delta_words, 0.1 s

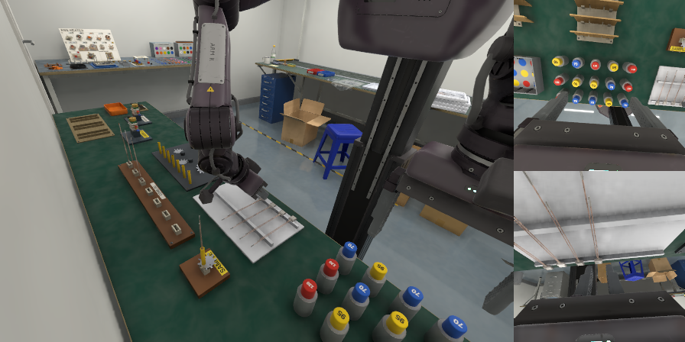R 32 388 495, 49 76 43, -65 -1 76, 23. L 209 214 167, 0 100 0, -65 0 76, 110. Base. Camera 430, 3 54 84, 100 -6 0

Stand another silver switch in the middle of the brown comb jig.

R left 1 down 19 near 2 tipright 1 L right 0 B500500500
